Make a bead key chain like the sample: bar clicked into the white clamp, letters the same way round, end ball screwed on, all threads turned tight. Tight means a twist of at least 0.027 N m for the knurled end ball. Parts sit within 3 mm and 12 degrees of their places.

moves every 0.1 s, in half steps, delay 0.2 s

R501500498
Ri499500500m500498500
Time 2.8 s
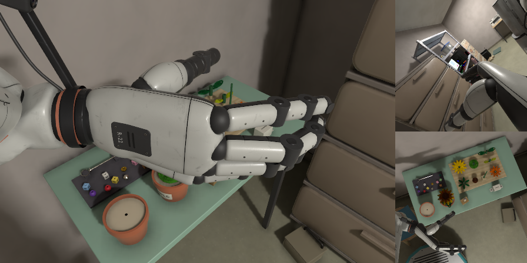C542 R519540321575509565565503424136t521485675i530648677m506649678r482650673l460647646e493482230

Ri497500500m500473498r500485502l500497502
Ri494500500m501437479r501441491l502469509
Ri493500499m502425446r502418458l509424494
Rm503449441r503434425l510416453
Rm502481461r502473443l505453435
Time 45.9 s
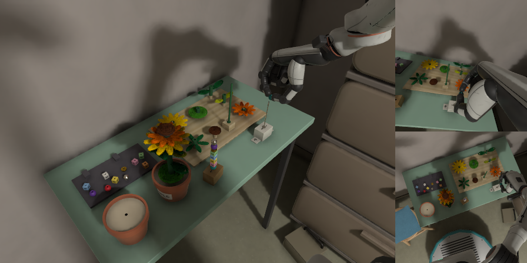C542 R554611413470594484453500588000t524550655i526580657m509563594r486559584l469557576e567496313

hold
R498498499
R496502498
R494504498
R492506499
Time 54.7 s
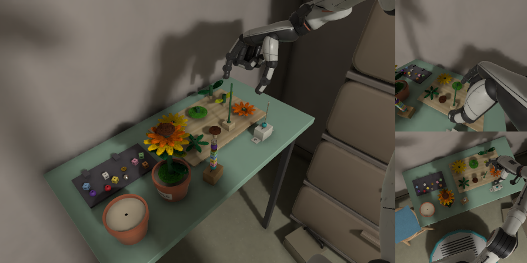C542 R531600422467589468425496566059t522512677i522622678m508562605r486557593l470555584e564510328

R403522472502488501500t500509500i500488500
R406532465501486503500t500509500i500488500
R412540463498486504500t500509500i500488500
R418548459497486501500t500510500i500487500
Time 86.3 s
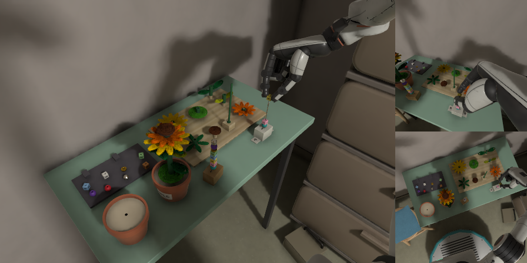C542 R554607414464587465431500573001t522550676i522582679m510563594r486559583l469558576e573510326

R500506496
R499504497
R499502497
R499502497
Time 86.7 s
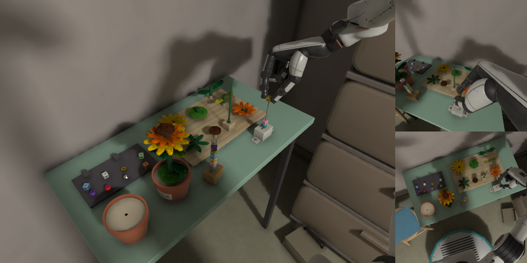C542 R553608414464586465431500573001t522550676i522582679m510563594r486559583l469558576e573510326

hold
R499502497
hold
R499504497
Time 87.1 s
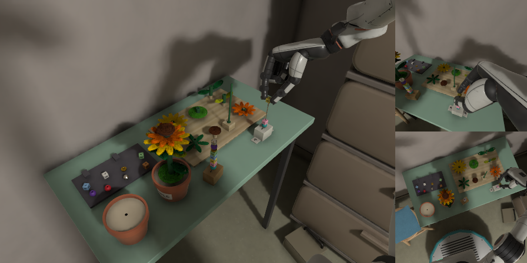C542 R553609414464586465431500573001t522550676i522582679m510563594r486559583l469558576e573510326

R501506498
R501508498
R499506497
R499504497
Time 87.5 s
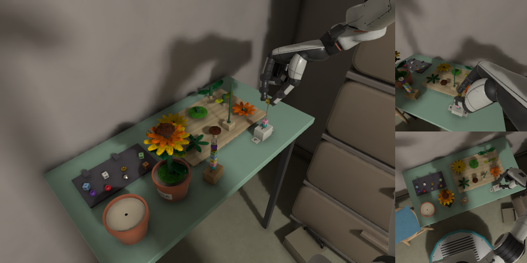C542 R553610414464586465431500573001t522550676i522582679m510563594r486559583l469558576e573511327

hold
hold
hold
R499510497
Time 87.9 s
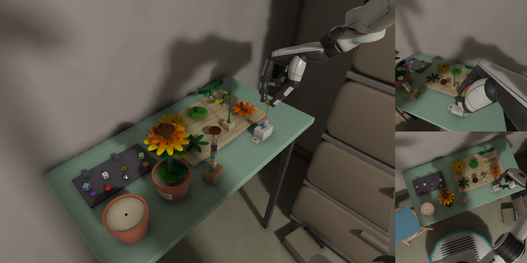C542 R553611414464586465431500573001t522550676i522582679m510563594r486559583l469558576e573511327

R499522497
R499534497
R499538497
R499538497
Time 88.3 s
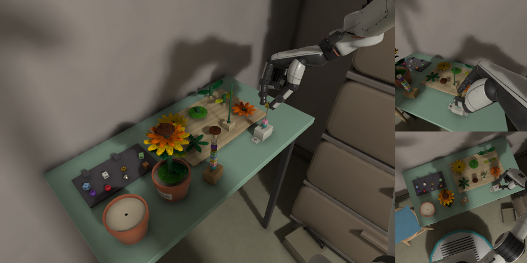C542 R553615414464586465431500573001t522550676i522582679m510563594r486559583l469558576e574512328

R501534498
R499528497i501495498r500500501l501499501
R499522497t500504499
R499516497
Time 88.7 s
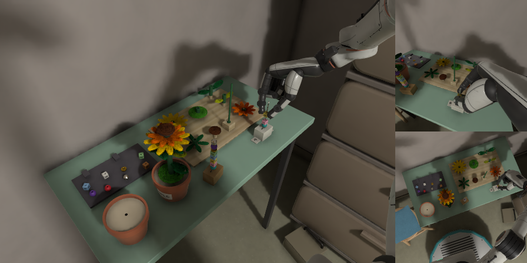C542 R553623413463586465431500573001t522550676i522582679m510563594r486559583l469558576e575516331

R499510497i500496499
hold
R501500498
hold
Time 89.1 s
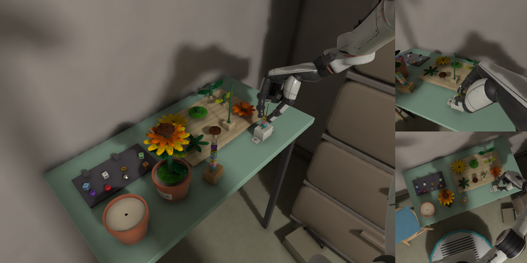C542 R553626413464586465431500573001t522550676i523581678m510563594r486559584l470557577e575518332

hold
Rt500504499i500497499
Rt500501500i500499500
Rt500499500i500501500
Rt500498500i500501500
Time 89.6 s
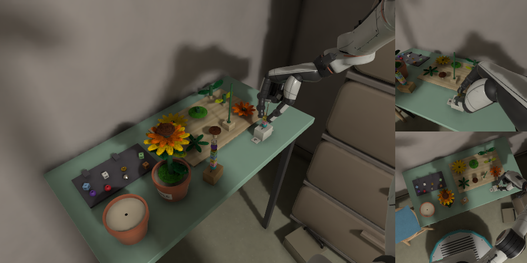C542 R553626414464586465432500573001t522550676i523581678m510563594r486559584l470557577e575518332

R499498497t500498500i500502500
Rt500498500i499503500
hold
Rt500500499i500502500m500499504r500499503l500499502
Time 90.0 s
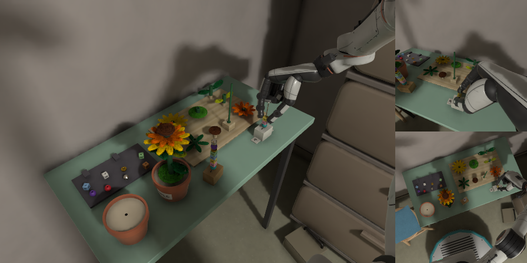C542 R553627413464586465431500573004t522547677i523583678m510563594r486559584l470557577e575518332

Rt500501500m500498506l501498504
Ri500501500m499498506l501498504
Rm499499505r499500503l501499503
Rl500500503
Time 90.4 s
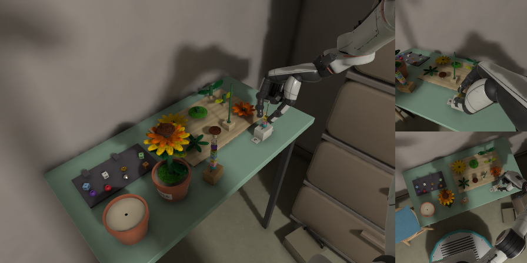C542 R553627413464586465431500573005t522547676i522586678m510561599r486558587l470555580e575518332

Rt500499500m500501503r500500503
Rr500500503l500500502
Rm500501502l500501502
Rr500499502
hold
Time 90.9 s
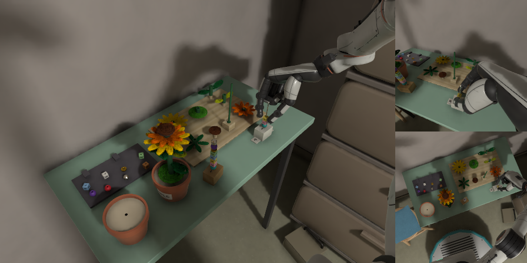C542 R553627413464586465431500573006t522547677i522586678m509562605r486558592l469555584e575518332

R499494497r500499501l501500500
R499476497
R498456495
R488436486500496500500
R474422474499492502500
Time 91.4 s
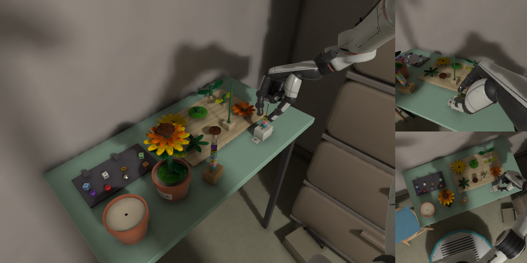C542 R553623413464587466431500573006t522547677i522586678m509562605r486557594l470556585e575517331

R455416462501486503500
R441424454501482503500
R423436456498480504500
R410450462498480504500
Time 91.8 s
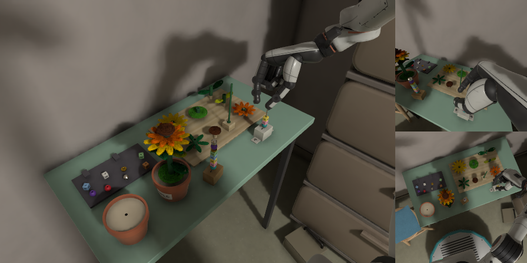C542 R546607407465587464426499568006t522547677i522586678m509562605r486557594l470556585e571507325

R400468471499480502500
R392482478499480502500
R388494487498482504500
R389504490498484504500
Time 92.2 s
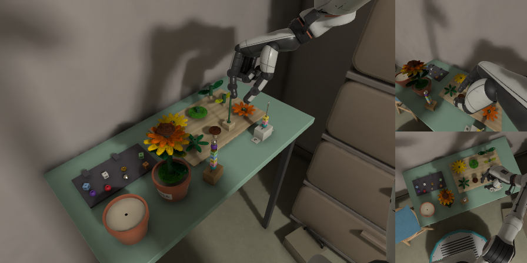C542 R527598400470586459417498556006t522547677i522586678m509562605r486557594l470556585e562500320

R388514487499484502500
R390520484500486500500
R394528479500486500500
R397532472500486500500
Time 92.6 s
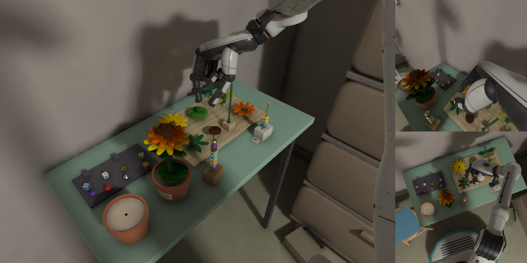C542 R503600398476586455411498545006t522547677i522586678m509562605r486557594l470556585e552502322

R399538466500486500500
R403542461500486500500
R409544459500486500500
R409546457500488500500
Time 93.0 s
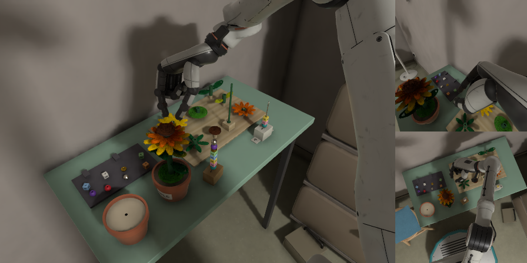C542 R481607392482586452406500534006t522547677i522586678m509562605r486557594l470556585e542506325

R409544457500488500500
R408544455500488500500
R410544455502490501500
R413542454503490503500
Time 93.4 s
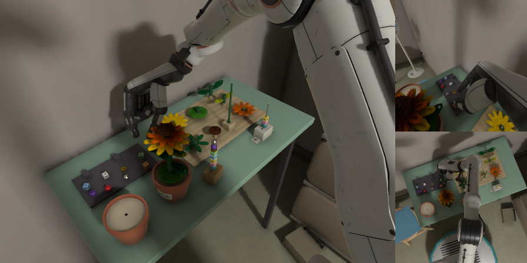C542 R462617383489586449403501524006t522547677i522586678m509562605r486557594l470556585e531511327

R420538458503490503500
R429534463504492502500
R440528468502494501500
R449524472501494503500
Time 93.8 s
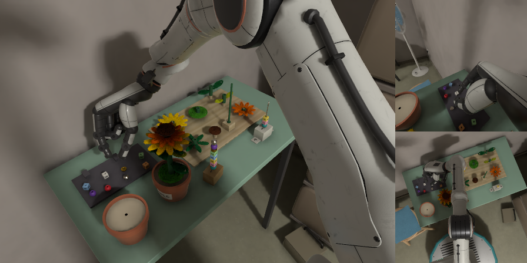C542 R444626374493586449401501515006t522547677i522586678m509562605r486557594l470556585e521516327

R461518479
R470514483501498503500
R484506491
R497502497502500501500
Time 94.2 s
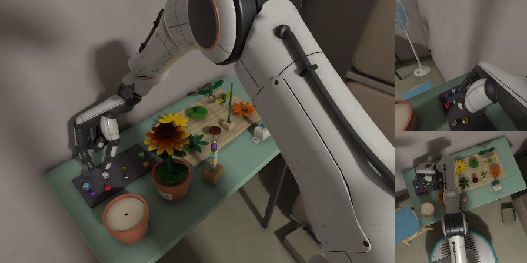C542 R433631368495586450401501511006t522547677i522586678m509562605r486557594l470556585e514520327

hold
hold
R500498500
hold
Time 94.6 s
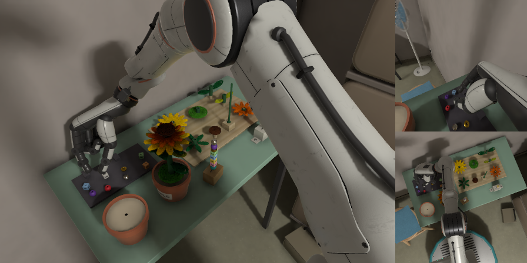C542 R432632368495587450401500511006t522547677i522586678m509562605r486557594l470556585e513521327

R496500494
R487502486
R476506479
R470510474
R473516478
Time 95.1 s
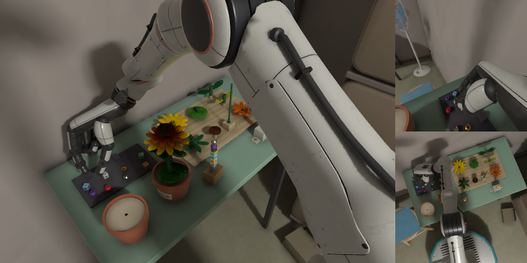C542 R430633366494587450401500511006t522547677i522586678m509562605r486557594l470556585e512521326

R482522486
R491524492
R498522495
R503516499
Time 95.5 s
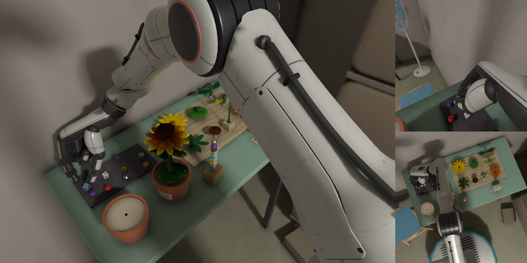C542 R424637362495587450401501511006t522547677i522586678m509562605r486557594l470556585e508523325

R503512499
R502506501
hold
hold
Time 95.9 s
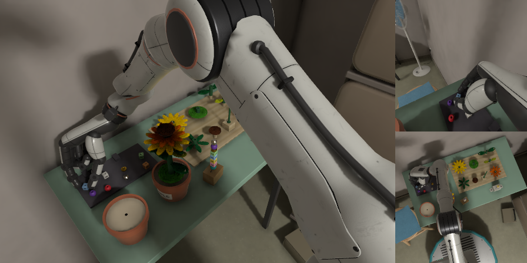C542 R424641362495587450401500511006t522547677i522586678m509562605r486557594l470556585e507525326

Rt499503500i500496500
Rt499505500i500494500
Rt499505500i500494500
Rt499502500
Rt500504498i501495498m500500499l500500499
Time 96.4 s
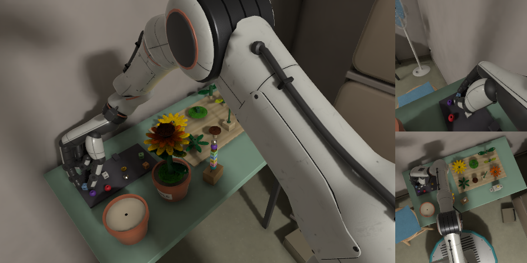C542 R424641362495587450401500511002t522549677i522582679m509562605r486557594l470556585e507525326

Rt500508497i502492497m500500496r500501497l500500497
Rt500510497i501492497m500499495r500500496l501500496
Rt500506499i501495499m500500495r500500496l501501496
Rt499505499i500496499m500500495r500500496l501501496
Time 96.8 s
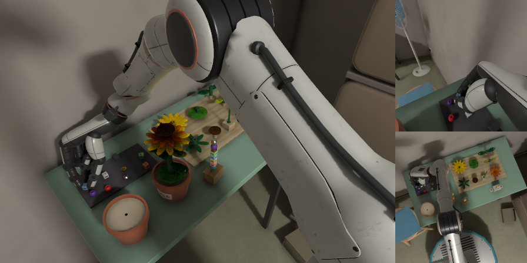C542 R424641362495587450401500511000t522549676i523580678m509562603r486557592l470556583e507525326

Rt500504499m500500496r500500496l500501497
Rm500500496r500501497l500501497
R501496498r500502498
R501484498
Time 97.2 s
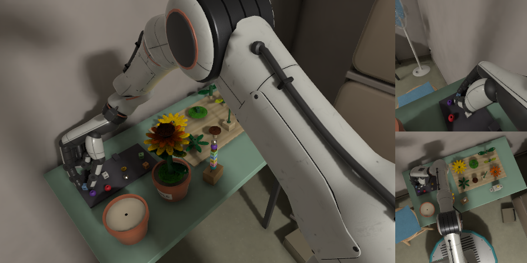C542 R424641362495587450401500511001t522550677i523581679m509562597r486557586l470557578e507525326

R506470500
R523454512500504500500
R544448523498506499500
R567448537498510499500t500505498r499500499
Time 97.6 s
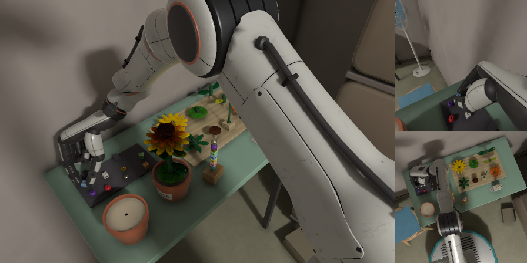C542 R425637362494587450401500511001t522549677i523581679m509562595r486559585l470558576e508523325

R583452544498512499500t500506498i501494498m500500499
R592456545498512499500t500507498i501493498m500501497r500501497l500501498
R593460546498510499500t501508498i501493497m500501496r500501497l500501497
R594462544498510499500t501509498i501492497r500501497
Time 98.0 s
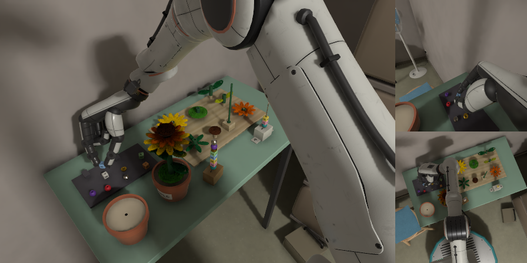C542 R440626371490586451402500520001t522549676i523580678m509562595r486559584l469558576e517515325

R594462544498512499500t501510497i501491497m500500497r500501497l500501498
R595462542499512497500
R594460544499512497500r499501499
R593462542499512497500
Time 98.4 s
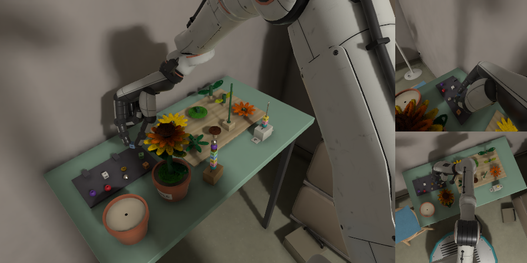C542 R460618380485586451404500529001t522550676i523580678m509564590r486560580l469559573e529509325

R594462540501512498500
R597462539501512498500
R597462537501512498500
R596464534501512498500
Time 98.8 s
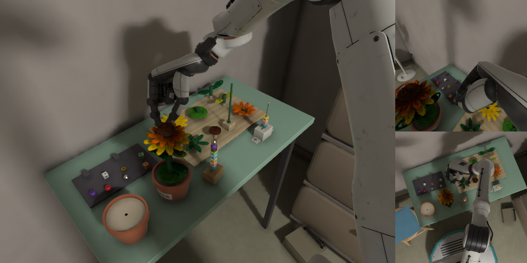C542 R480610390481586453408500539000t522550676i523581678m509563590r485561580l468559572e539505324

R597464532501512498500
R599468533501512498500
R604472531500512500500
R603476528500514500500
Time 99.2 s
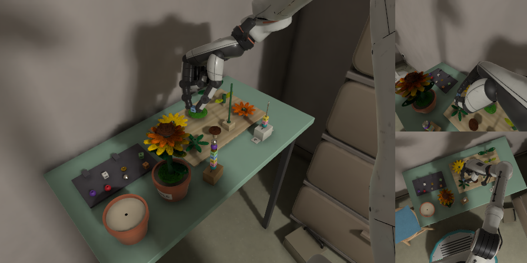C542 R501602398476587456412500548000t522550676i523581678m509563590r485561580l468559572e549502322

R605482529500516500500
R605490529500516500500
R603498528499518497500t501508498i501491497m500501499r500501499
R597506528499518497500t502509498
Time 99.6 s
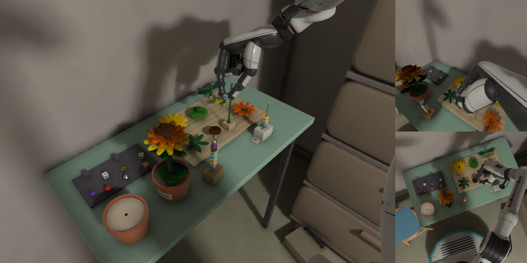C542 R524598405471587460418499558000t522550676i523581678m509563590r485561580l468559572e558502322

R589510525500516500500
R574516520500514500500
R563520516501512498500
R547524511501510498500
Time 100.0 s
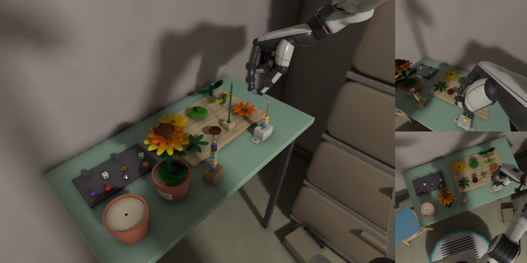C542 R544599411465586463427500568001t523550676i523580678m509565589r485561579l468559572e567505323

R534524508501508498500
R516522504
R506518500t500507498i501494498
Rt501506498i501495498m500499500
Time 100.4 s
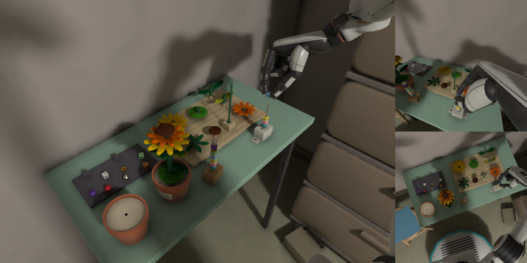C542 R553605414463586465432500573001t523550677i523580678m509565589r485561579l468559572e573509325

R499500497t500504499i500496499m500499502r500499502l501499502
Rm500499504r500499503l501499503
Rm500499504r500499503l501499503
Rm500499503r500499502l501499502
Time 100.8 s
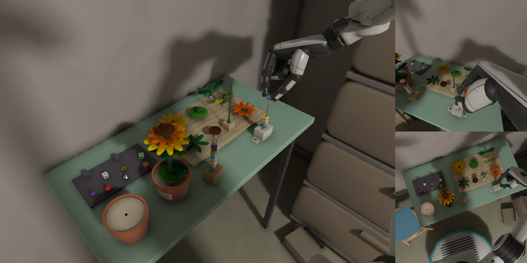C542 R554607414463586466432500573001t522550676i523581678m509563590r486560581l469559573e573510326

R499500497
R499504497
R501506498
R500506500
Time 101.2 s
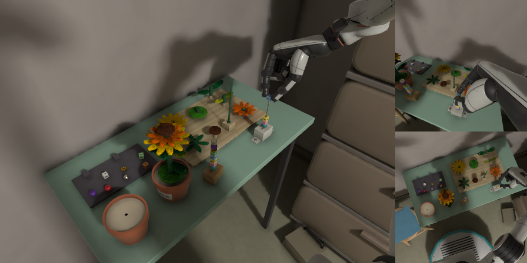C542 R554607414464587466432500573001t522550677i523581678m509562594r486559584l469558576e573510326

hold
R499502497
R499502497
R499502497
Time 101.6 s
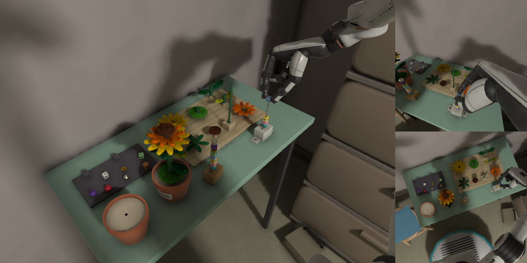C542 R554608414463587466432500573001t522550677i523581678m509562594r486559584l469558576e573510327

R499502497
hold
R501504498
R501506498
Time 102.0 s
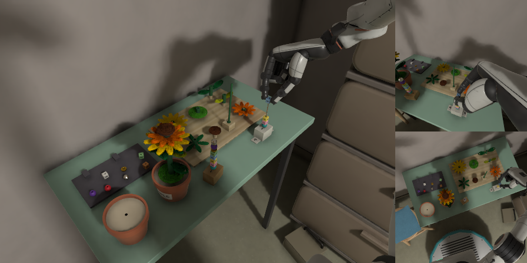C542 R554609414463587466432500573001t522550677i523581678m509562594r486559584l469558576e573511327

R499508497
R499506497
R499504497
hold
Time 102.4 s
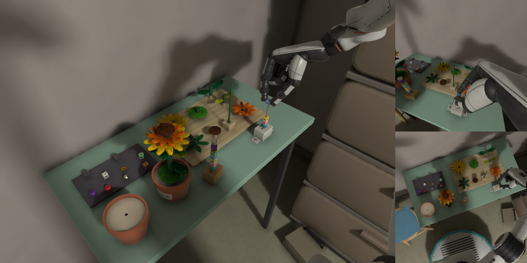C542 R554611414463587466432500573001t522550677i523581678m509562594r486559584l469558576e574511327

hold
hold
R499506497
R499516497
R499526497
